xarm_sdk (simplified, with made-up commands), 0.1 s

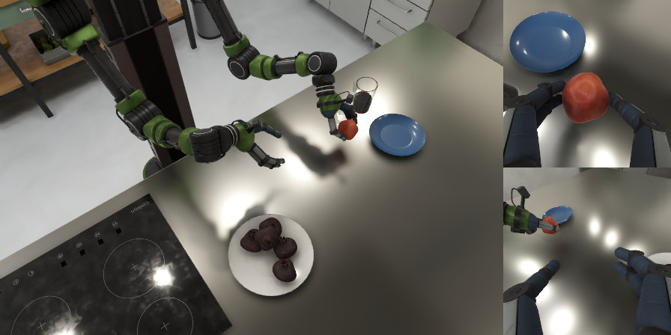R 680 97 185, 46 69 -55, 82 -58 -3, 80, tips 0 -49 146, 12 48 146, -12 47 147. L 692 382 75, 56 29 -78, 44 -90 -2, 59, tips 0 36 145, 12 -38 146, -12 -42 147. Camera 1200 -298 1060, -48 28 -83, 57 82 -5
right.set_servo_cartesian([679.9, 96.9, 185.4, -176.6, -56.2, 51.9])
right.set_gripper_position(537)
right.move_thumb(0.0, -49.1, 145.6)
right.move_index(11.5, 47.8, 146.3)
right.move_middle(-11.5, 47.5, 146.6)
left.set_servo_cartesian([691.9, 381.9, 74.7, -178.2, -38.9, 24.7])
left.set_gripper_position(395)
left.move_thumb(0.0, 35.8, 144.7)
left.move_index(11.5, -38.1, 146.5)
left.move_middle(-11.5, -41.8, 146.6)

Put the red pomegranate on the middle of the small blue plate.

right.set_servo_cartesian([679.4, 96.8, 185.6, -176.6, -56.2, 52.0])
right.set_gripper_position(543)
right.move_thumb(0.0, -49.2, 145.5)
right.move_index(11.5, 47.5, 146.3)
right.move_middle(-11.5, 47.7, 146.5)
left.set_servo_cartesian([728.4, 445.5, 80.4, -177.1, -39.5, 39.5])
left.set_gripper_position(294)
left.move_thumb(0.0, 14.7, 139.7)
left.move_index(11.5, -18.6, 142.6)
left.move_middle(-11.5, -23.0, 143.6)
